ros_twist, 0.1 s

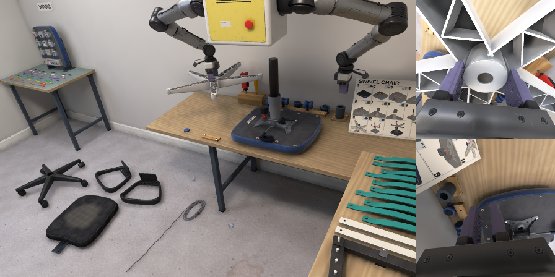R 396 -331 898, -1 0 -100, -100 -2 1, 18. L 288 413 941, -2 -6 -100, 96 26 -4, 65. Base. Camera -1225 -672 1640, 67 53 -52, 55 -82 -14

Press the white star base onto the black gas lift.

right_twist: {linear: {x: 0.000, y: 0.000, z: 0.000}, angular: {x: 0.00, y: 0.00, z: 0.00}}
right_gripper: {position: 0.018}
left_twist: {linear: {x: 0.044, y: -0.167, z: 0.191}, angular: {x: -0.23, y: 0.10, z: -0.14}}
left_gripper: {position: 0.055}
cmd_vel: {linear: {x: 0.000, y: 0.000}, angular: {z: 0.00}}
